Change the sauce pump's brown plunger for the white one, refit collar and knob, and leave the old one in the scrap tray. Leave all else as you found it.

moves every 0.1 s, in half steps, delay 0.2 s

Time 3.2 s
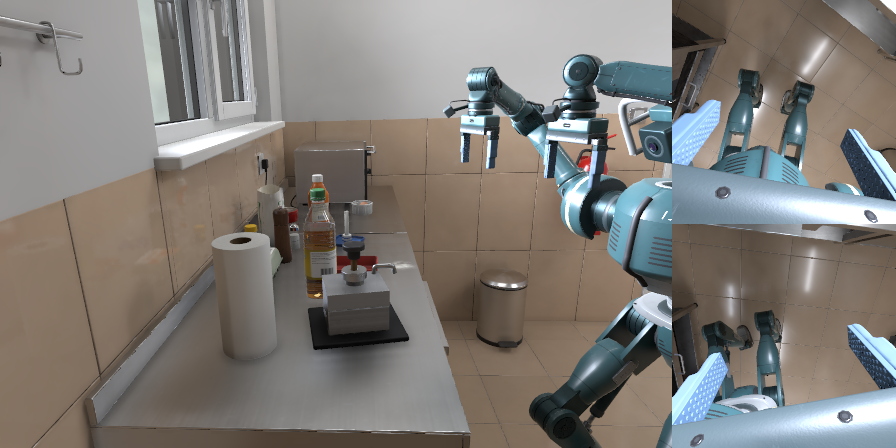C516 R596549552499600499472500596110e648522599 L623547482499600500472499596110e678512435

hold
R500498500 L500498500
R500490500e500490500 L500490500e500490500
R500478500e500478500 L500478500e500478500
R500468500e500468500 L500468500e500466500
R500462500e500462500 L500462500e500462500
R500454500e501458498 L500454500e499460502
R500450500e501456496 L500450500e499460502
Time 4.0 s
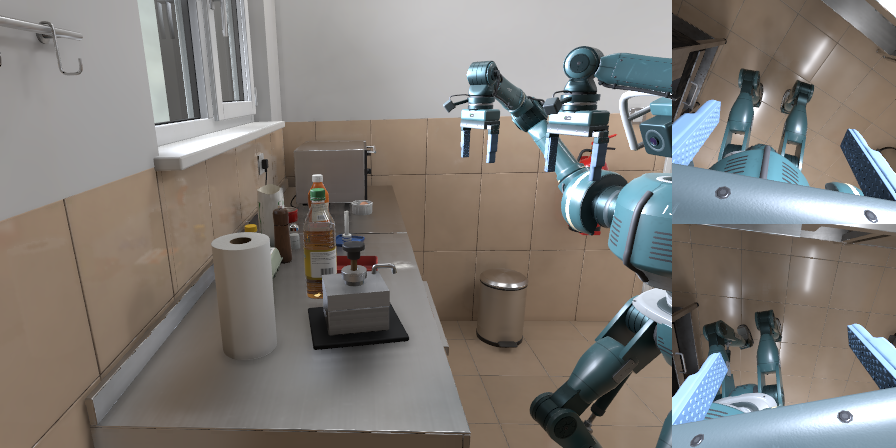C516 R596543552499600499472500596110e648516599 L623541482499600500472499596110e678506435

R500454500e501458498 L500454500e499460502
R500458500e500460500 L500458500e500460500
R500462500e499460502 L500462500e500460500
R500462500e499460502 L500462500e500460500
R500460500e500460500 L500460500e500460500
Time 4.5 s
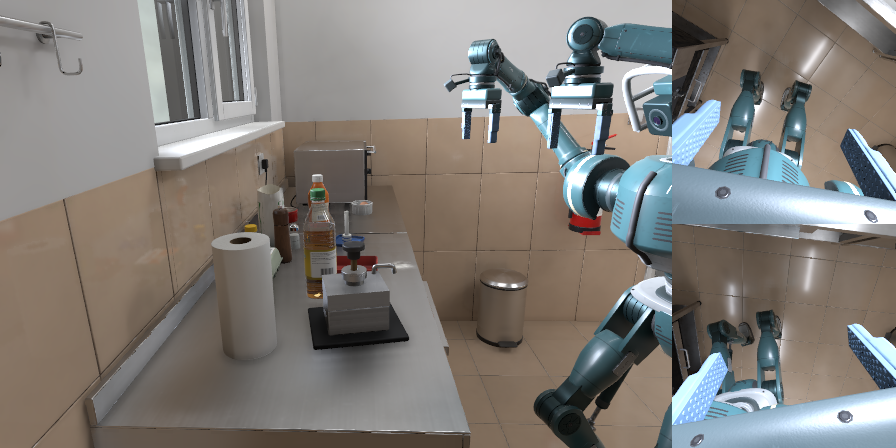C516 R596530552499600499472500596110e648504598 L623529482499600501472499596110e678494435

R500462500e500460500 L500462500e501460498
R500460500e500460500 L500462500e500460500
R500458500e500460500 L500458500e500460500
R500462500e500460500 L500460500e500460500
R500462500e500460500 L500460500e500460500
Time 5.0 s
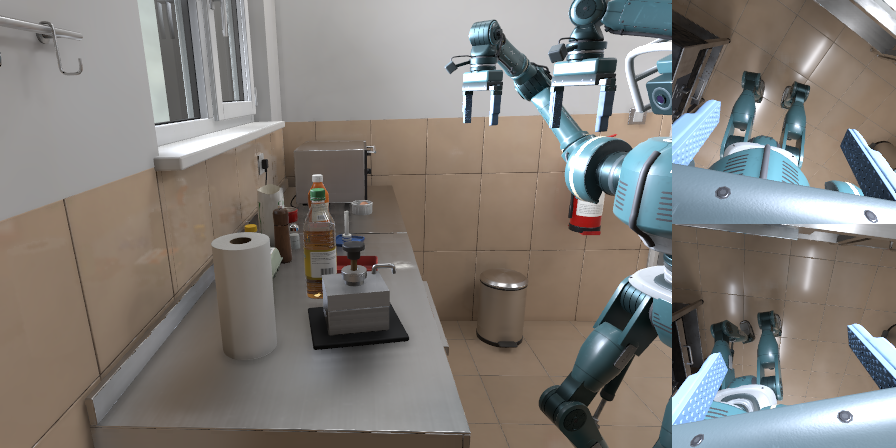C516 R596519552499600499472500596110e648493598 L623518482499600500472499596110e678483435

R500460500e500460500 L500460500e500460500
R500460500e500460500 L500460500e500460500
R500462500e500460500 L500462500e501460498
R500462500e500460500 L500462500e500460500
R500462500e500460500 L500462500e500460500
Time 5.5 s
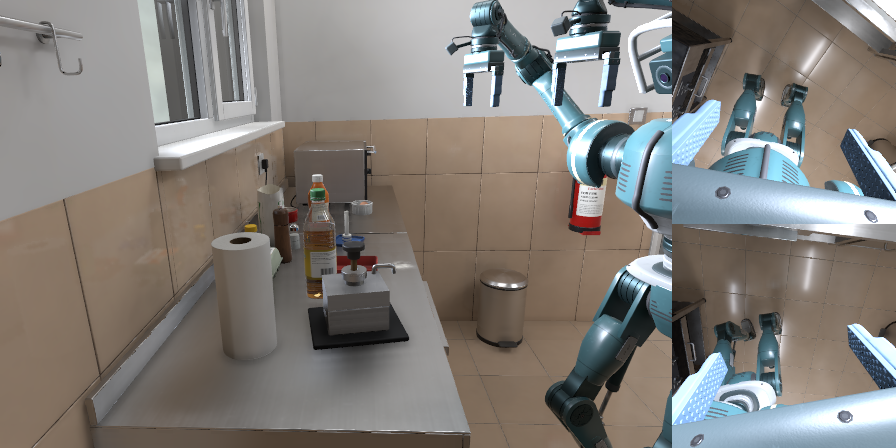C516 R596509552499600499472500596110e648484598 L623507482499600500472499596110e678474435

R500460500e500460500 L500460500e500460500
R500460500e500460500 L500460500e500460500
R500464500e499462502 L500466500e501460498
R500474500e498466506 L500476500e501462496
R500486500e499480504 L500486500e501476496
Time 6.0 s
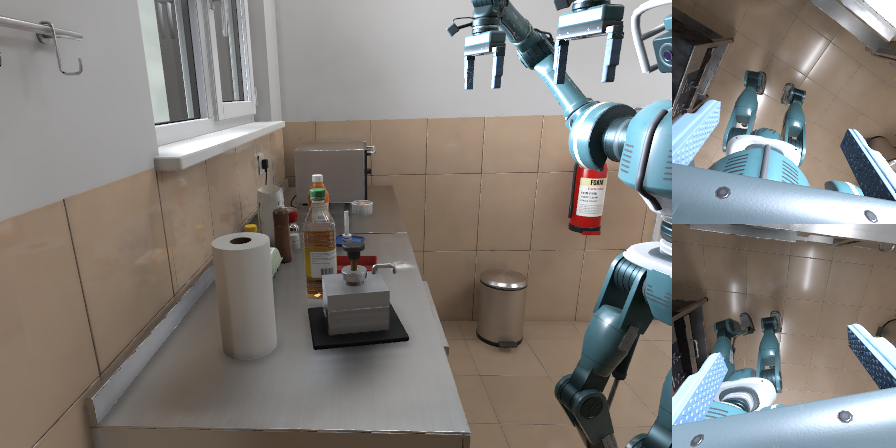C516 R596497552499600499472500596110e648471599 L623496482499600500472499596110e678461435

L500494500
L500498500
hold
hold
hold
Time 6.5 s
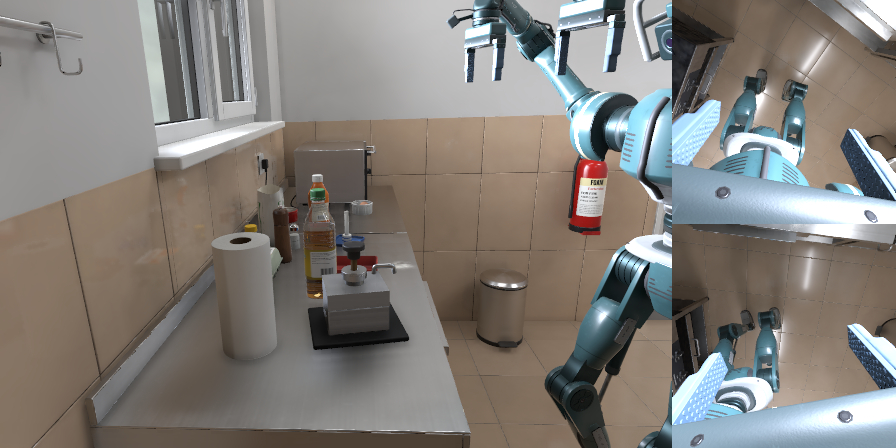C516 R596495552499600499472500596110e648468599 L623493482499600500472499596110e678458435

B504500498
B514502495
B527503491
B539504486
B548505482
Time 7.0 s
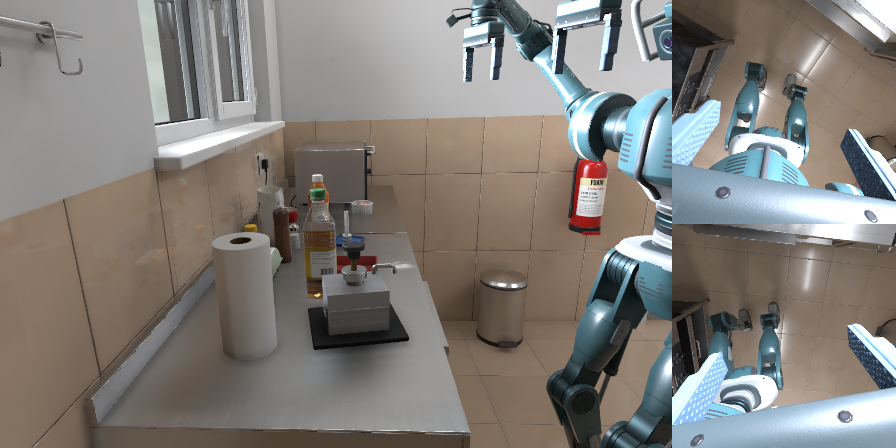C516 R592494552499600499473500596110e644468598 L618493481499600500473499596110e672458433

B555505480
B559505478
B561506477
B561506478
B557505479
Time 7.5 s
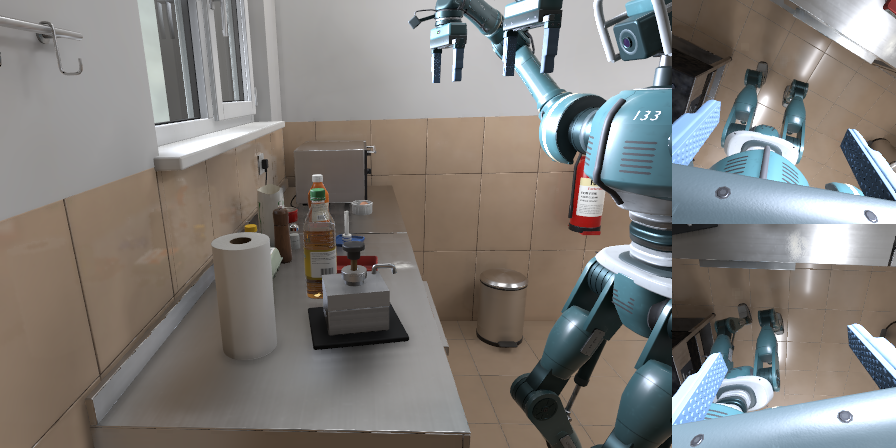C516 R566494550499600499481500598110e622468592 L587493478499600501481499598110e637458425

B552505481
B544504484
B532503488
B520502492
B509501497
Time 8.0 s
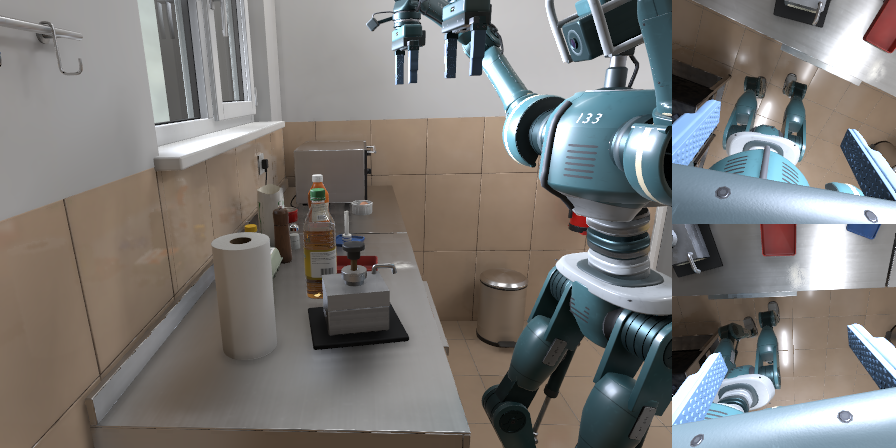C516 R543495550500600500488500599110e603468588 L559493476500600501488499599110e607458421

hold
hold
hold
hold
hold
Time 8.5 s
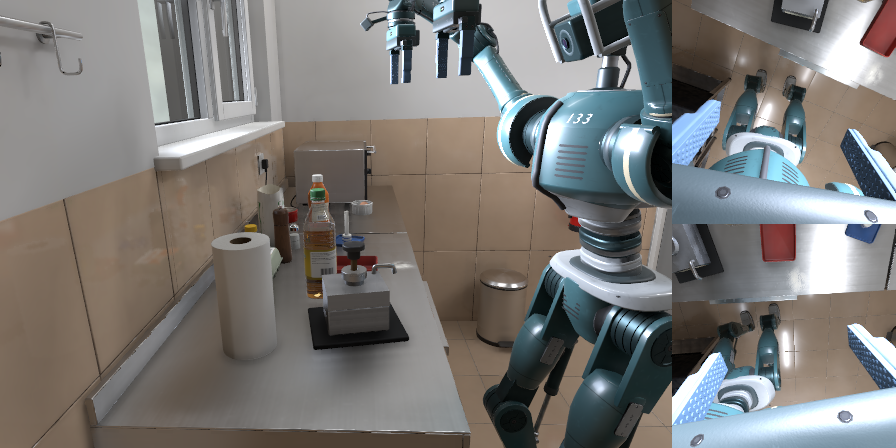C516 R543494550499600500488500599110e602468588 L558493476499600501488499599110e604458420

hold
R501498504
R502498509499502502500
R503496518499506504500
R505496524498508506500
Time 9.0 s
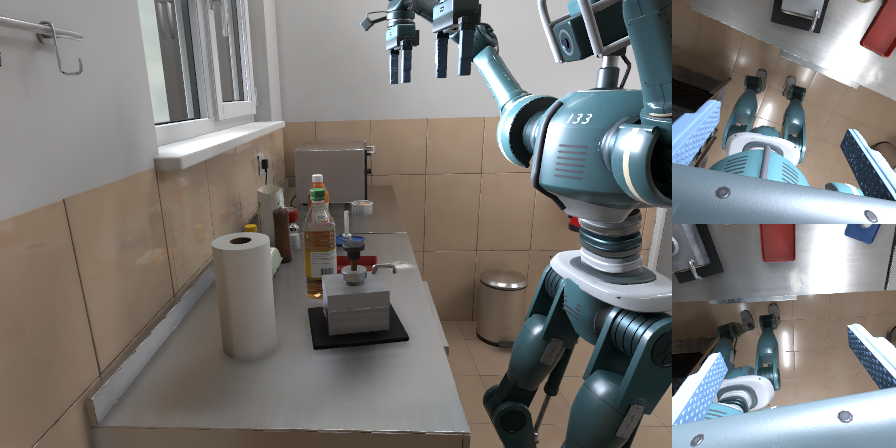C516 R542494551499600499489500599110e602469588 L558493476499600501488499599110e604458420

R506494531496508507500e526506520
R506494537495510509500e531508521
R509494542495512511500e533514528
R512496547495514511500e535518531
R512498551492514512500e538524534
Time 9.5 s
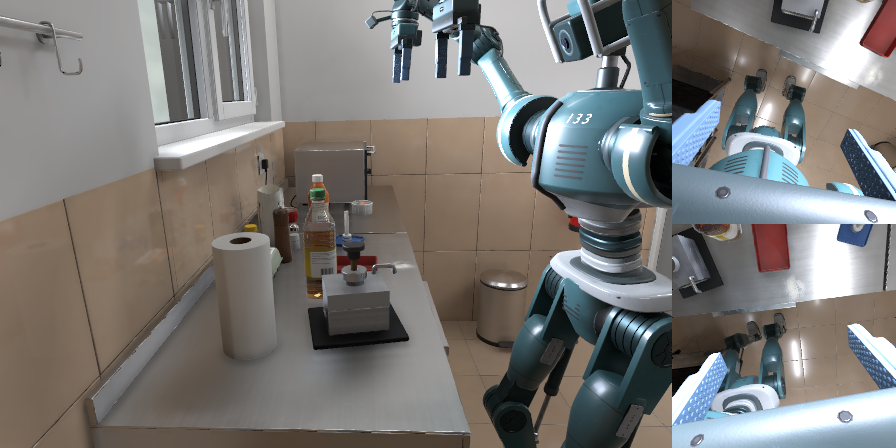C516 R544493560491600496498504600110e609471594 L558493476499600501488499599110e604458420

R514502554492514512500e538530536
R513506556490514512500e539534538
R514510554488514513500e539540538
R512514551488514513500e537548540
R512518547488512513500e531554538
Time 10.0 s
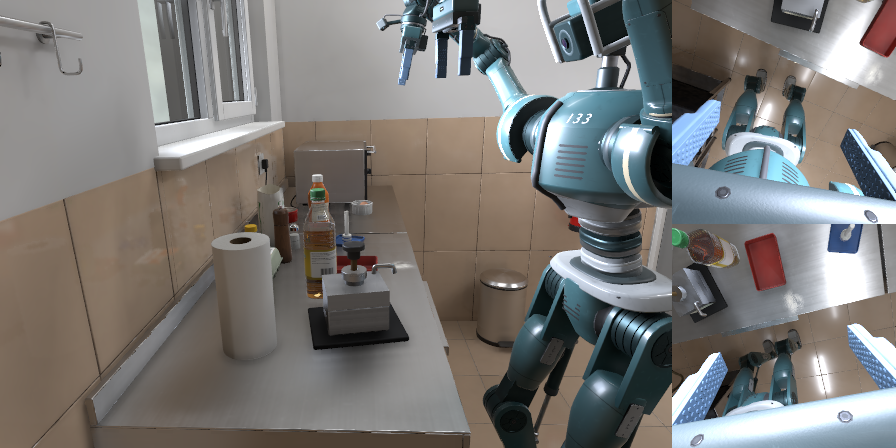C516 R548494575478597489511513599110e620480604 L558493476499600501488499599110e604458420

R507524541485510515500e527558537
R502528536484510514500e521564535
R497530526484506514500e512568532
R492532514485504515500e502570528
R487530502485502515500e493570523
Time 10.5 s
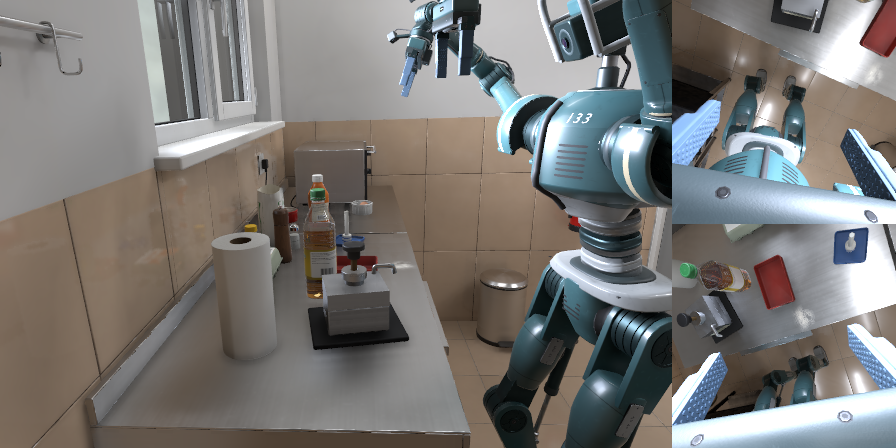C516 R550500586463590478517529594110e626497615 L558493476499600501488499599110e604458420

R480528490485496515500e484568518
R475526478485492515500e469570514
R471520465485490515500
R467512449484486514500e449558504
R465506434484480514500e437552496
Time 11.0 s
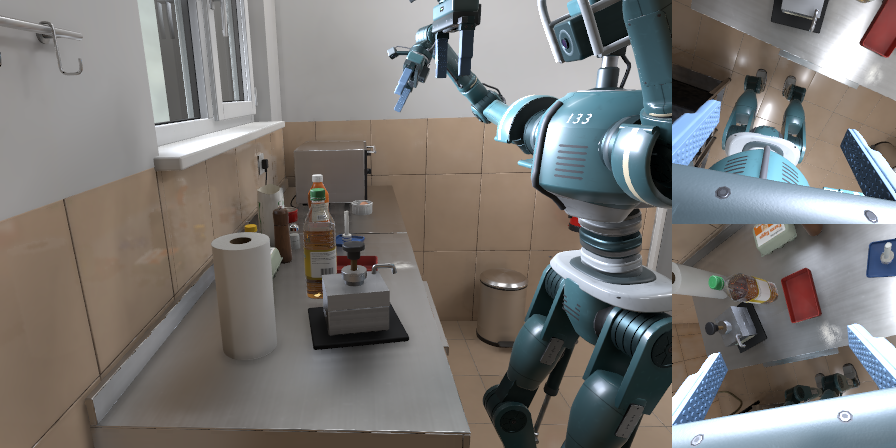C516 R544508582452580464508545589110e620517619 L558493476499600501488499599110e604458420

R462500421482472512500e424546489 Le502498501
R462494408479466507500e414538482
R461488395480460503500e402522470 Le500498500
R464492388486458498500e399508461
R468498387492460491500e401496453
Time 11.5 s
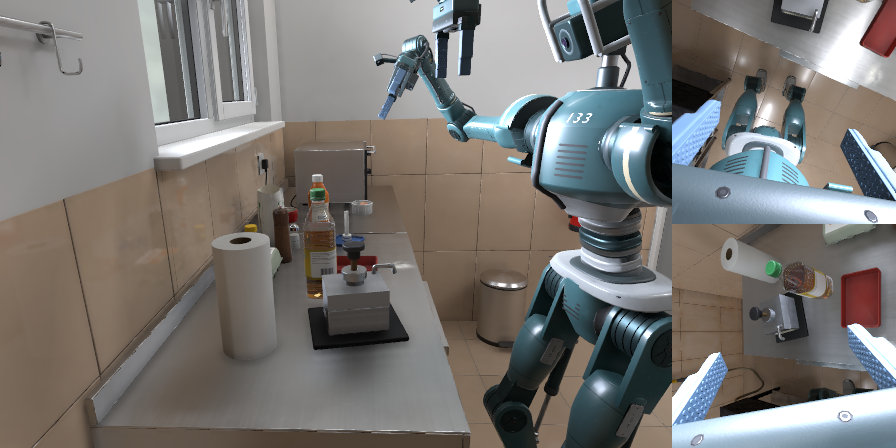C516 R533508559460567438480560578110e598528615 L558493476499600501488499599110e604457420

R472508388500464485500e408482444 Le500502500
R475520397511472484500e421474442
R480530409521480485500e433466443
R483536422527486485500e440464441
R485538435532492484500e448464441
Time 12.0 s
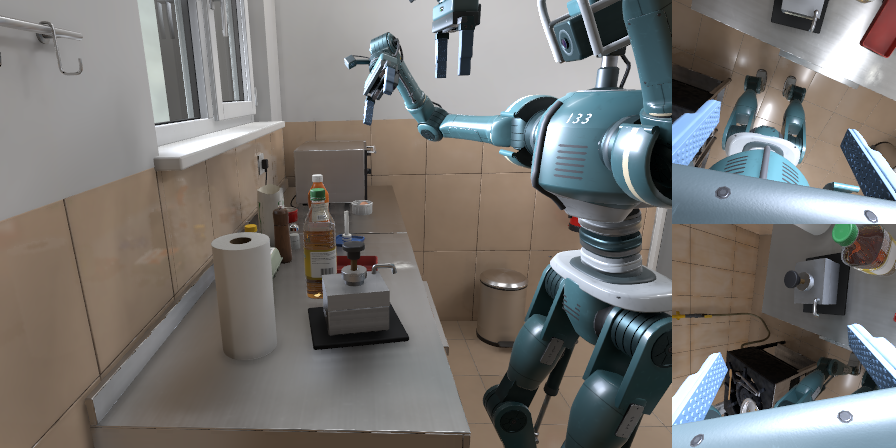C516 R525511530489574433465560572110e574522600 L558493476499600501488499599110e604458420

R489538445535496487500e456460442
R490536454536498492500e467458447
R492532462535500493500e473458449
R492526471535500495500e479460450
R492520477534502499500e484462454
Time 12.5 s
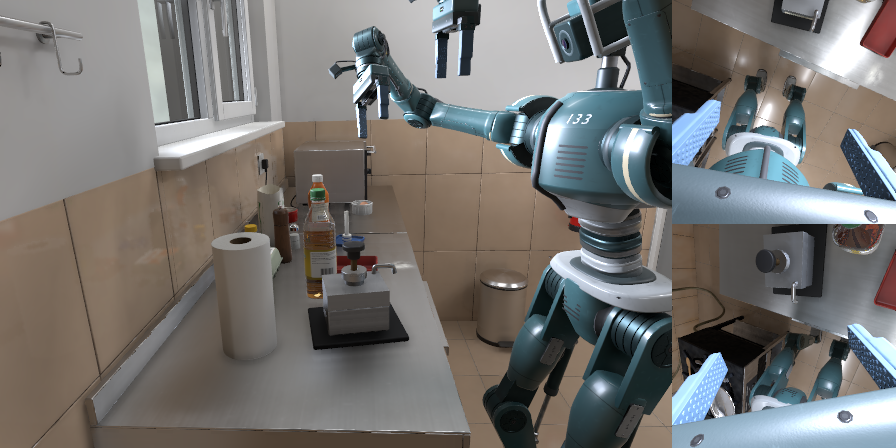C516 R522521515502592461468538587110e562511584 L558493476499600501488499599110e604458420

R492516483531504501500e487464457
R495512488529504502500e492468462
R494508492524504503500e495472467
R495506496520504502500e496478472
R494504498518504503500
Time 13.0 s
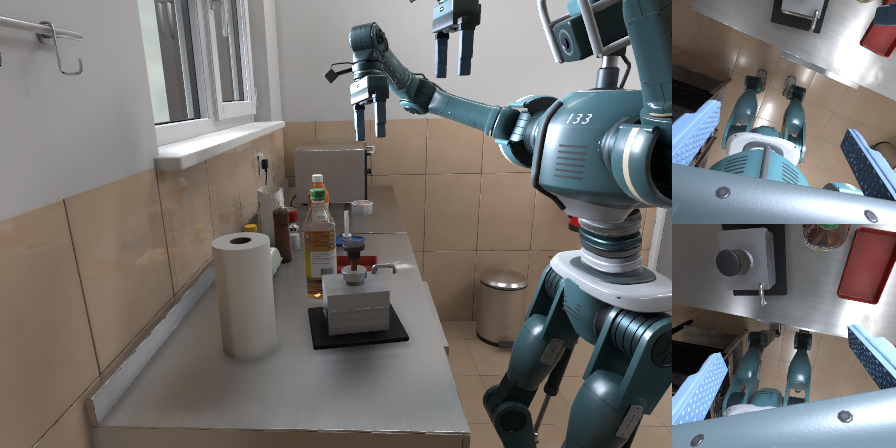C516 R520526510502599488470512595110e559502572 L558493476499600501488499599110e604458420

R496502499513502504500e499482481
R499500498510502503500
hold
hold
hold
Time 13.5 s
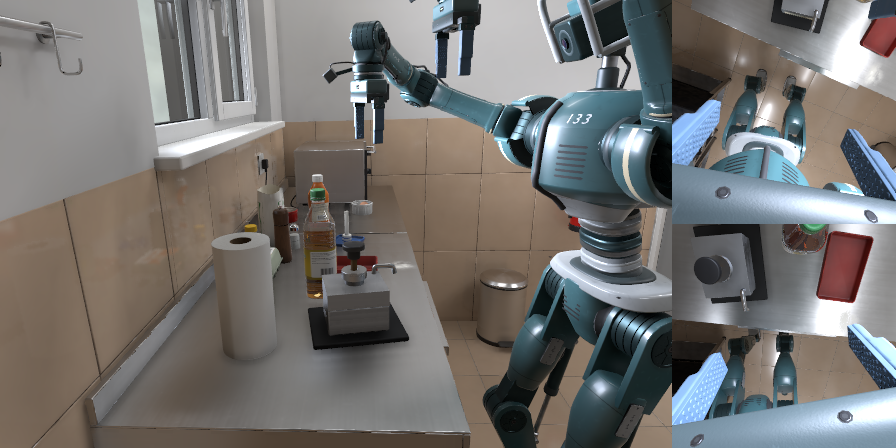C516 R519526510500600500473500596110e558498568 L558493476499600501488499599110e604458420

R496518486501500498475e498494491 L494518486500502500460
R490536468e497492480 L486538469500506500500
R485550450 L474558451500508500500
R480562438 L469570441500510500500
R479570434 L468576439500510500500
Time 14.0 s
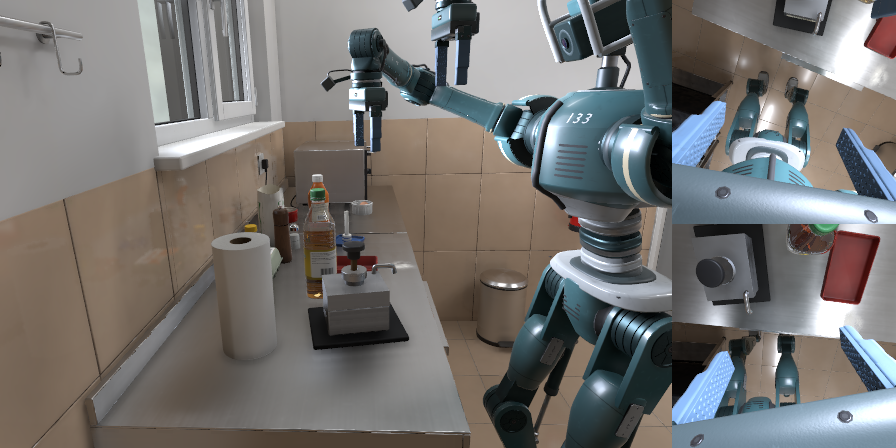C516 R517533504500600500473500596088e557498564 L555501470499600501492499600092e603460414

R479570434499498502500 L468576437500510500500e486526448
R481570434 L470576437500512500500e488526453
R481570434 L470576437500512500500e486530454
R479568434 L468578437500510500500e484534456
R480564438 L468578437500510500500e483536458
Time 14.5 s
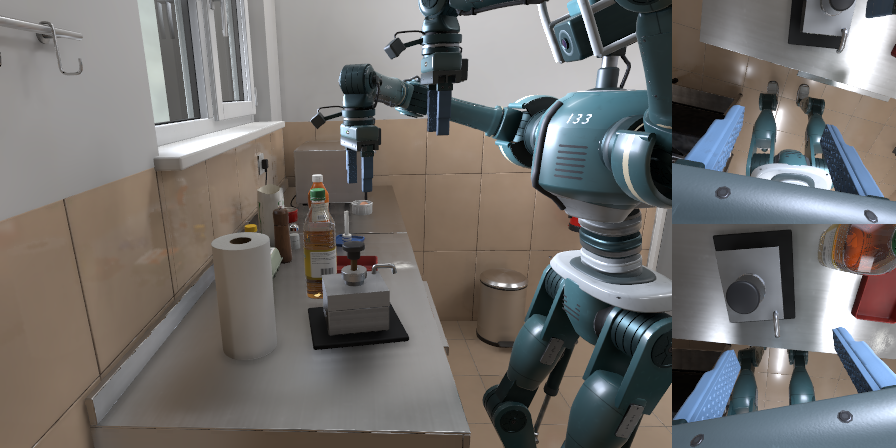C516 R511553485500600500472500596085e551506548 L546522453499600501503499600070e598468399

R487552452 L468578437498510499500e478548452
R491534466 L468576437498510499500e474556451
R494516484 L468576437500512500500e480556455
L468578437500512500500e482562455
L470578439500510500500e484562460
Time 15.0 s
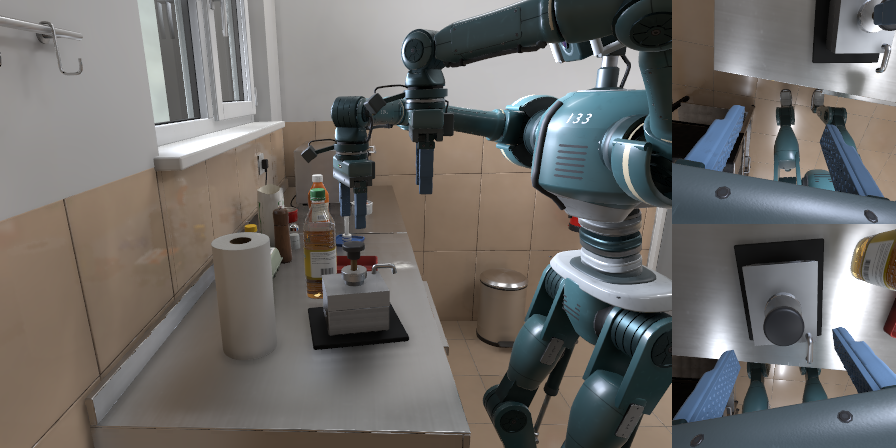C516 R508565474500600501472499596085e550512536 L536543435500600500513500599070e593481387

R500500500 L470574439500510500500e486566463
L468574439500510500500
L471572442499510502500
L478558454499508502500
L484538468500504500500
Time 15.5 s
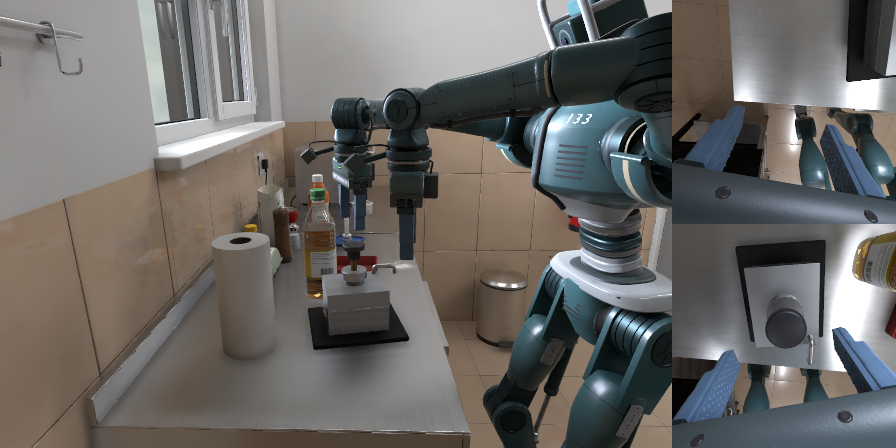C516 R508565474500600500472500596085e550512536 L528565418500600500523500597070e589498377

L490518483498502499500e495520495
Le499508498
hold
L501500502
hold
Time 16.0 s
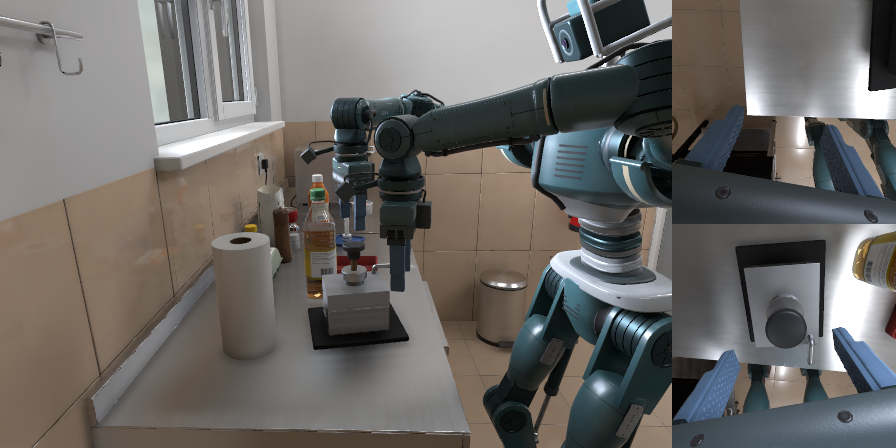C516 R508565474500600500472500596085e550512536 L525570414500600500525500597070e588502376

hold
R501518502498500499487
R501534502
R501544504501500498500
R501548502
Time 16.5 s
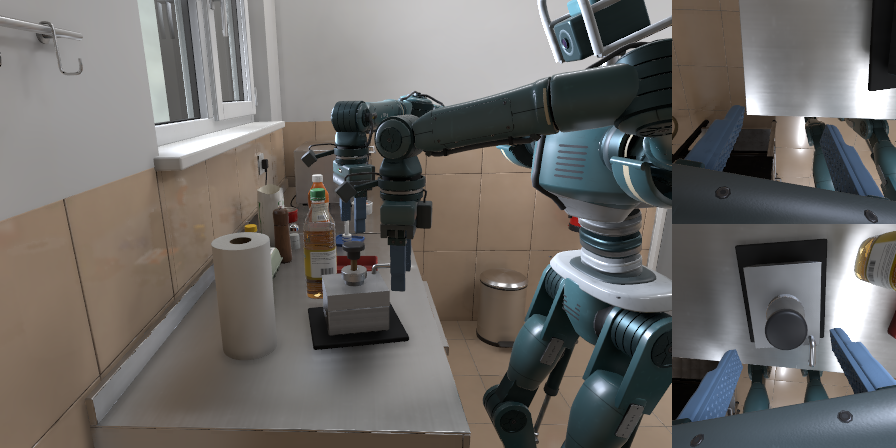C516 R508568474500600500472500596072e549514537 L525570414500600500525500597070e588502376

R502548501
R500544500
R500538500
R500530500
R500516500
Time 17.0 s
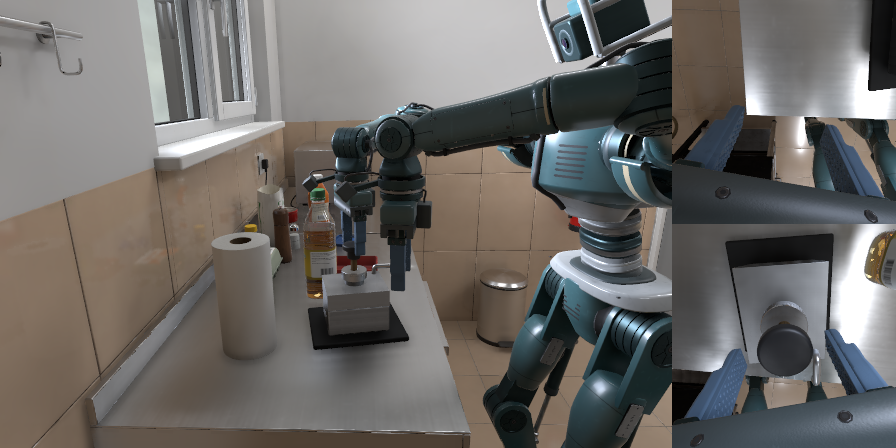C516 R508581475501600500472500596072e549521537 L525570414500600500525500597070e588501376

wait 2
R500500500
R500500500500498500460
R500500500500498500460
R500500500500500500460
R500500500500502500460
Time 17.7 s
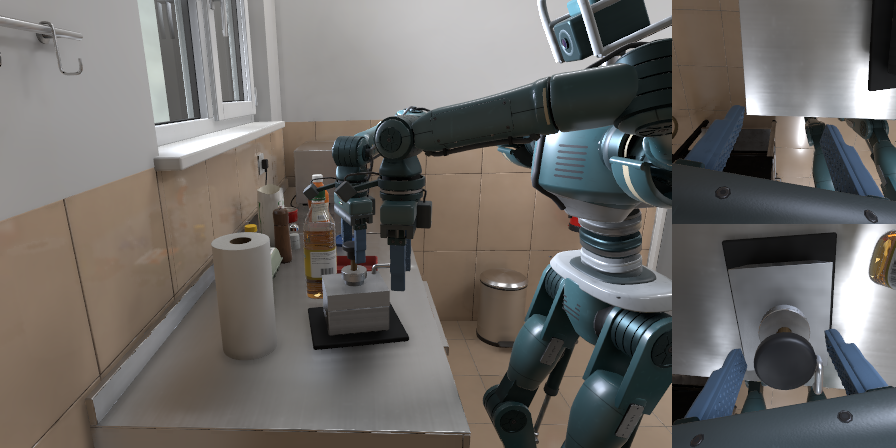C516 R508583475501600500471500596064e549522537 L525570414500600500525500597070e588501376

R500500500500500500460
R500500500500500500490
R500498500500500500490
R500484500500500500490
R500470500
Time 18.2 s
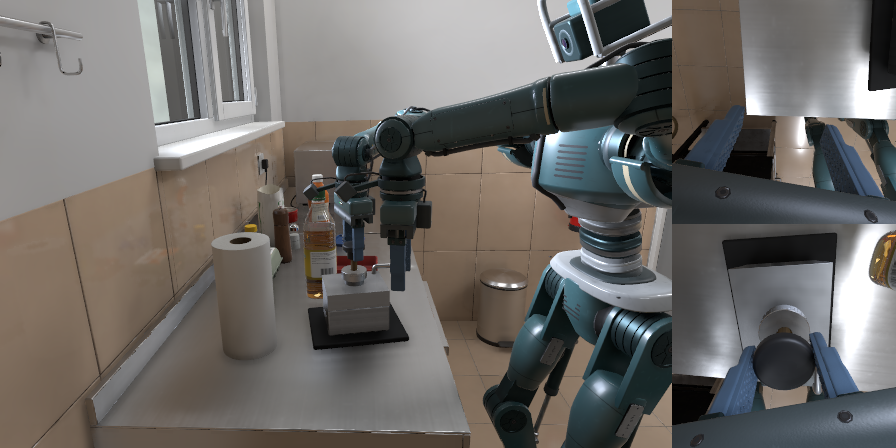C516 R508583475501600500472500596046e549522537 L525570414500600500525500597070e588501376

R500462500
R500458500
R500458500
R500458500
R500450500
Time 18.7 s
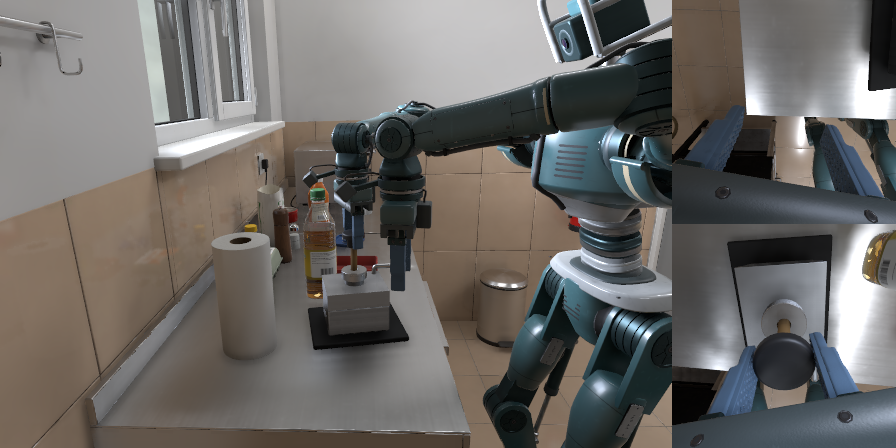C516 R508574475501600500472500596046e549517537 L525570414500600500525500597070e588502376

R500442500
R500448500
R502472501
R500488500
R500498500
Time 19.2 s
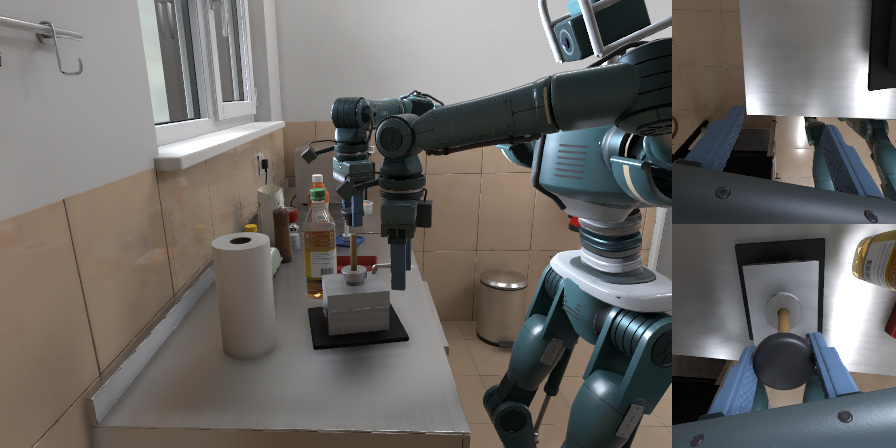C516 R508563475500600500472500596046e550512537 L526570414500600500525500597070e588501376

hold
hold
hold
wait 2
R502502501
hold
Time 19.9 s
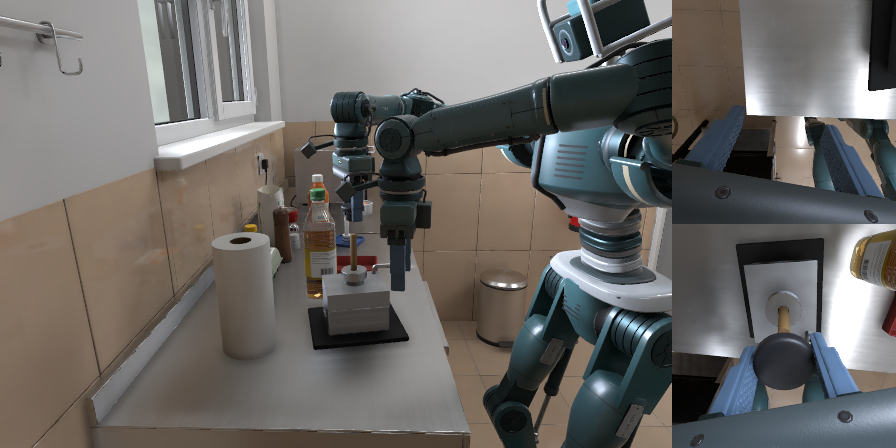C516 R508562475501600500472500596046e550512537 L525570414500600500525500597070e588501376

hold
hold
R511502520
R524508540500502500500 L499498502500500500505
R534512562e502492580 L496488515500502500500
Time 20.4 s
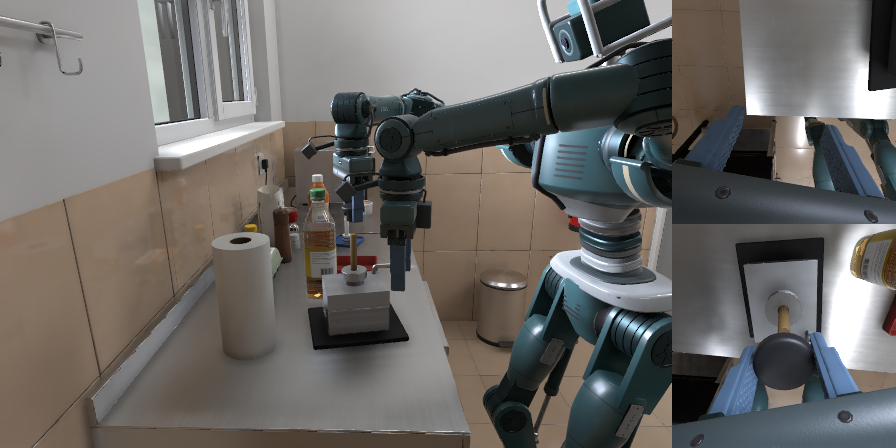C516 R509562475501600500471500596046e550512537 L525570414500600500525500597070e588501376

R543514575500502500500 L490480535500506500500
R547516582500504500500 L483486560500508500500
R549518585501504498500 L476496583500508500500
R547524584501504498500 L473500594500508500500
R546534580 L472500598502508501500
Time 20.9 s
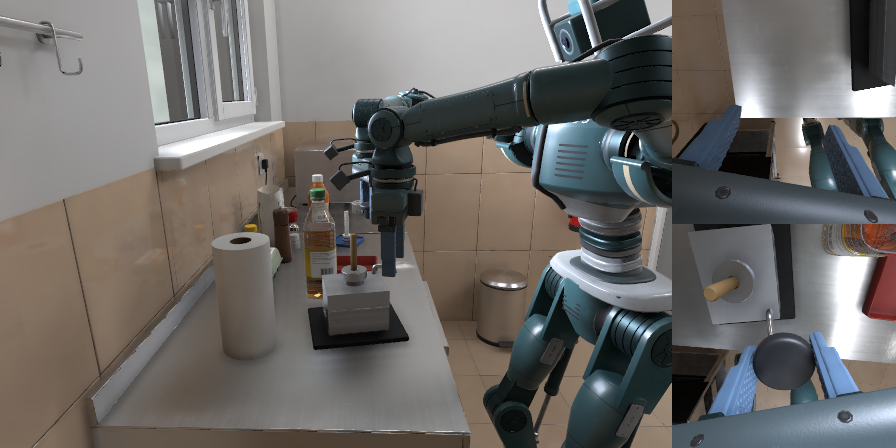C516 R520566494500600500474500597046e552511559 L523567424500600500529500596075e584500381

R544546573501504498500 L472500596502508501500e459500571
R538558565501504498500 L473500594499508502500e461500576
R529574552500504500500 L473500594499510502500e465506577
R523584538500504500500 L473500594502510501500e466512582
R515592521 L471500594502508501500e471514585
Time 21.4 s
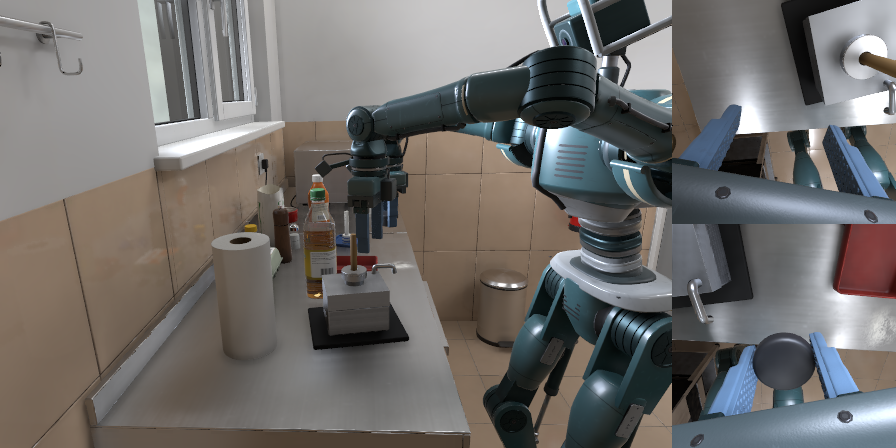C516 R532581515500600500478500598046e561518584 L515567453500600500538500593075e570501404

R505594510500502500500 L475500587500508500500
R501598502500504500500 L480500569500506500500
R500596500 L487500546501504502500
R501588498500502500500 L493500523
R501574498499502502500e494530486 L498500506500502500500
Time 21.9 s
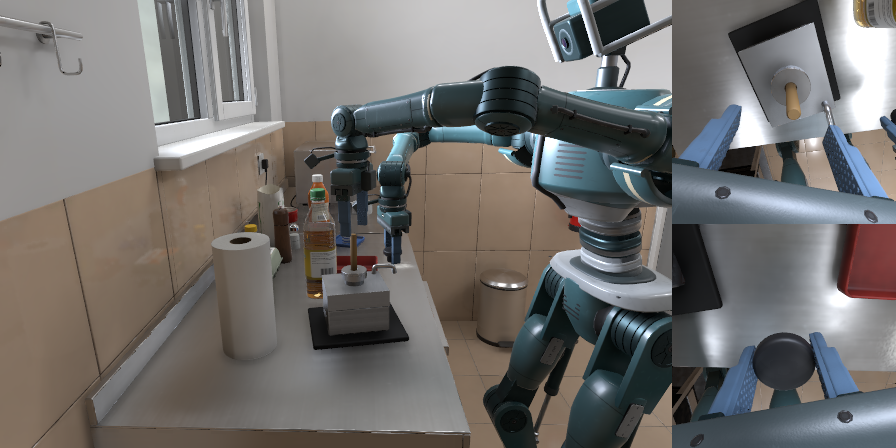C516 R534608518501600500481500598046e561530584 L509567474500600500544500590075e565505425

R500556500498502501500
R498536499 L500500500500500500500
R500526500
R500522500
R500512500
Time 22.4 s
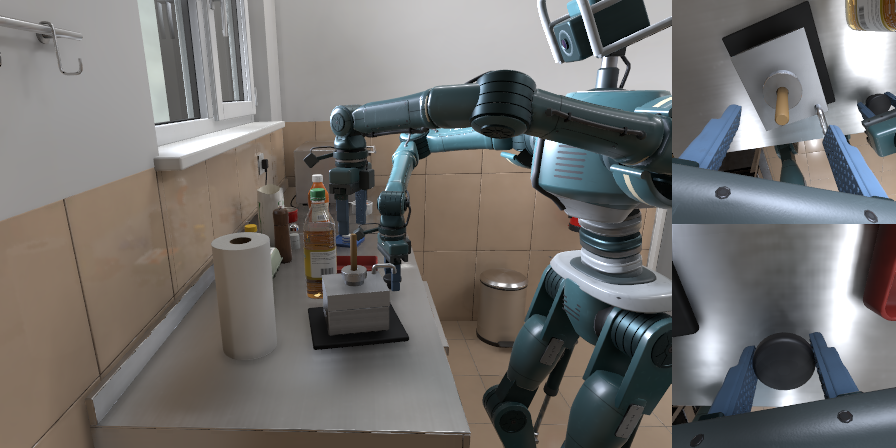C516 R534621518500600499482501598046e560536582 L508567475500600500544500590075e565506426

hold
hold
R500502500500500500524 L501522498500500500495
L501548496
R500500500 L501570496
R500496500 L501580498
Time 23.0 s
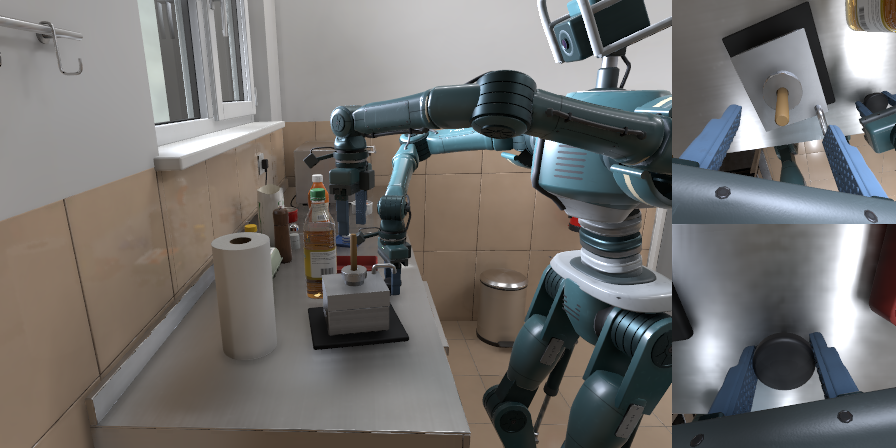C516 R534624518500600499482501598054e560538582 L509570475500600500544500590070e564508425

R500476500 L500576500
R499452502500498500500 L501564502e494530507
R499428504500496500500 L500548500e496520507
R500410508502494501500 L500536500
R499402516502494501500 L500520500
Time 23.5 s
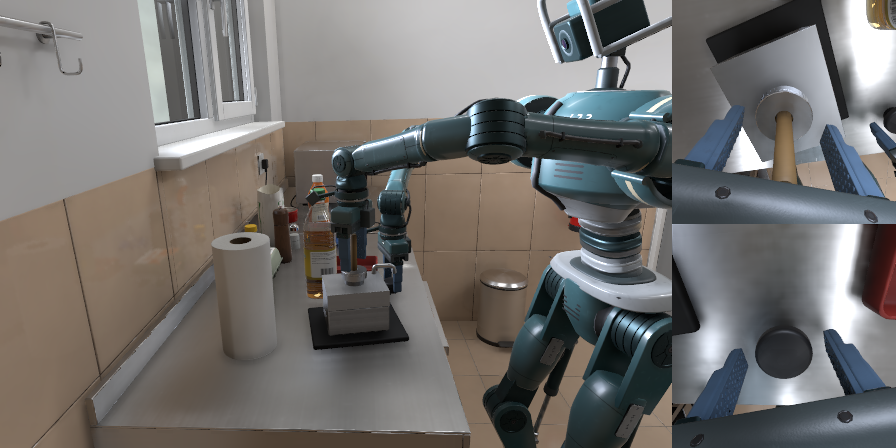C516 R534616519500600499481501598070e560533584 L509589475500600500544500590070e562517426

R498402520501494498500
R499402527501496498500
R499404533500496500500
R498408537500494500500e527462529
R498414537500494500500e526464524
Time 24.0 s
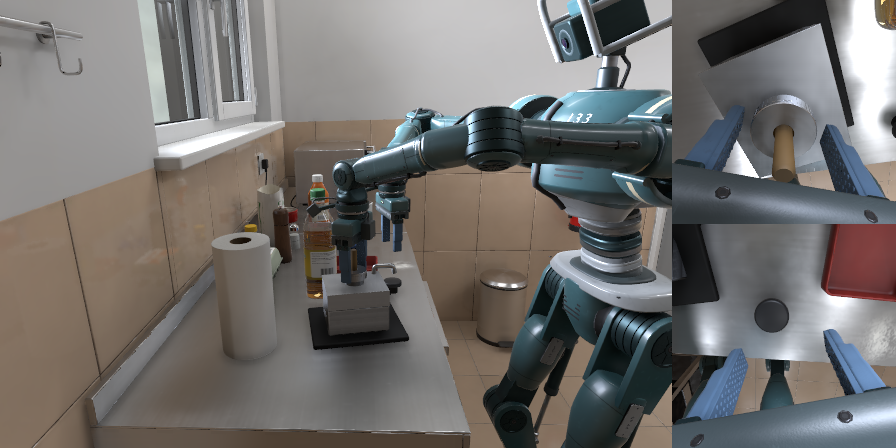C516 R534589524500600500476500597070e566521592 L508593474500600500544500590070e562519426

R498434529e522474519
R498456520502498499500
R497476510
hold
R500500500500500500500
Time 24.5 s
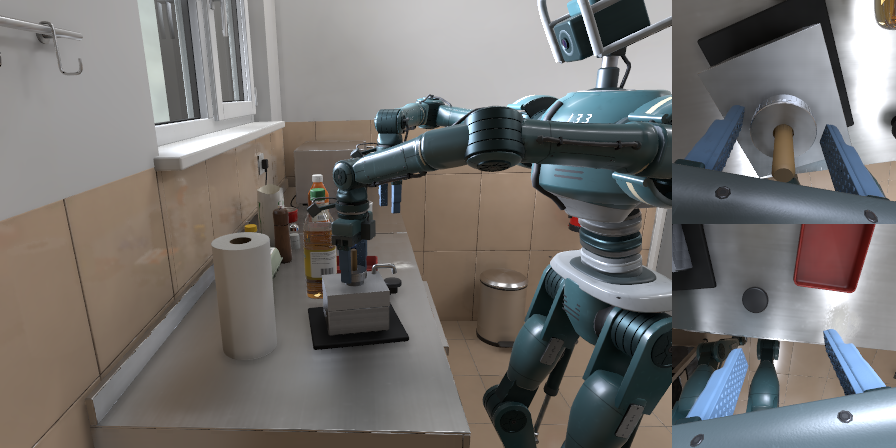C516 R534571532500600500472500596070e571515596 L508593475500600500544500590070e562519426

hold
L500500500500500500460
L500500500500500500460
L500500500500500500460
L500500500500500500460
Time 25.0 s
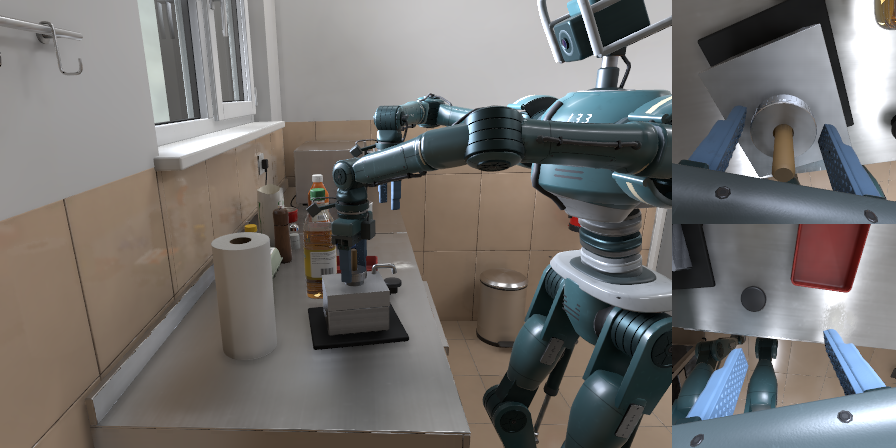C516 R534570532500600500472500596070e571515596 L508593474500600500544500590057e562519426

L500500500500500500490
L500500500500500500490
L500500500500492500490
L500500500500454500500
L500500500500414500500
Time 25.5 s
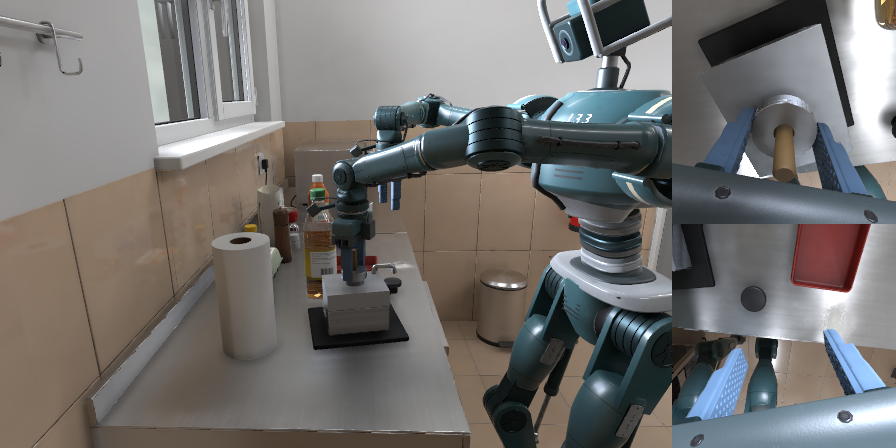C516 R534570532500600500472500596070e571515596 L508593474500600500542500591053e562519426

L500500500500396500500
L500500500498394499500e504484509
L500500500498396499500
L500500500498394499500
L500500500498394499500
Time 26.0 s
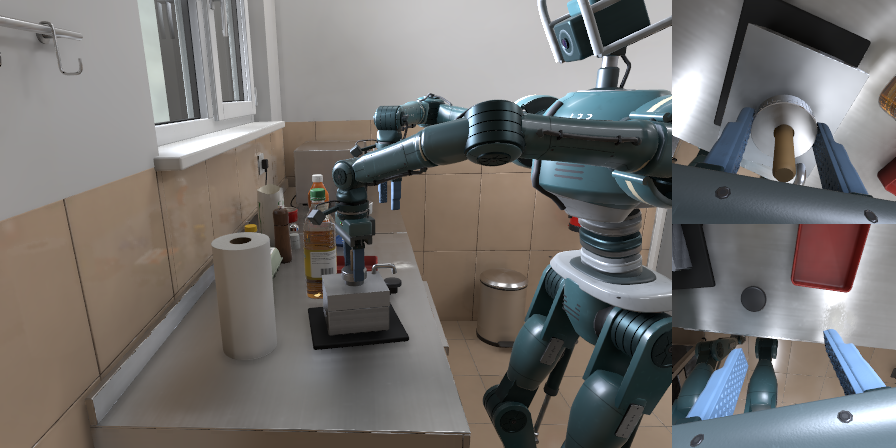C516 R534570532500600500472500596070e571515596 L508593474500600501454499589053e562516427

L500500500498394499500
L500500500498394499500
L500500500496394499500
L500500500498396499500
L500500500498394499500
